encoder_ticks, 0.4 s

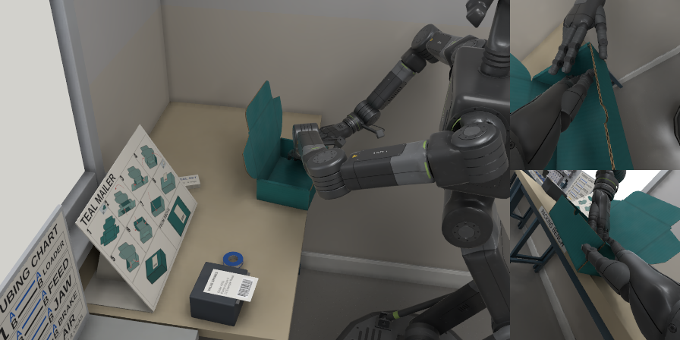R joints 55 68 -111 86 41 36 16, 402 -310 822, 39 36 -85, 51 68 52, 52, tips 69 88 87, 33 149 89, 5 160 93, -15 107 123, -32 102 103. L joints 65 -3 -95 64 72 -48 -8, 423 -160 836, -4 15 -99, -24 96 15, 28, tips 55 -104 74, 27 -141 100, 4 -153 100, -18 -145 97, -40 -123 85. Torso joints 384. Base. Camera 173 1255 1901, 23 -78 -59, -96 -29 1
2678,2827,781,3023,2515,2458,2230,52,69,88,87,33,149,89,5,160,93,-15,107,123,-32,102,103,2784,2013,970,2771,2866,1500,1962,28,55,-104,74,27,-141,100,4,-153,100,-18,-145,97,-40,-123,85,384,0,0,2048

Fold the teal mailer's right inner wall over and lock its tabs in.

2682,2834,786,3037,2513,2435,2229,47,69,88,87,34,144,95,5,157,98,-5,117,117,-33,103,103,2784,2016,971,2776,2866,1500,1961,34,55,-104,74,27,-143,97,13,-166,80,-18,-144,97,-40,-123,85,384,0,0,2048
